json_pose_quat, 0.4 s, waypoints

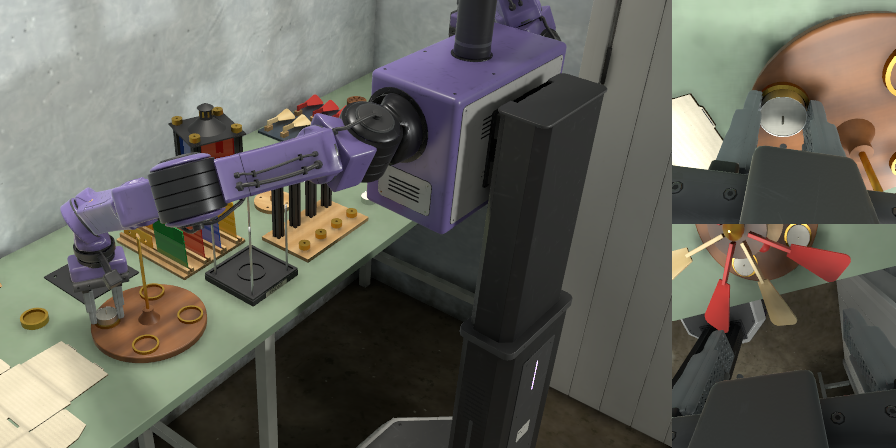R 330 -430 270, 0 0 -100, 0 -100 0, 94. L 433 523 36, 0 0 -100, -44 -90 0, 37. Base. Camera -627 1095 986, 55 -62 -55, -74 -67 2
{"right": {"position": [0.330, -0.430, 0.270], "rotation": [0.000, 1.000, 0.000, 0.000], "gripper": 0.094}, "left": {"position": [0.433, 0.523, 0.036], "rotation": [0.001, -0.974, 0.228, 0.000], "gripper": 0.037}, "base": [0.000, 0.000, 0.000]}

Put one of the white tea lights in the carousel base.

{"left": {"position": [0.432, 0.524, 0.029], "rotation": [0.001, -0.974, 0.228, -0.001], "gripper": 0.035}}
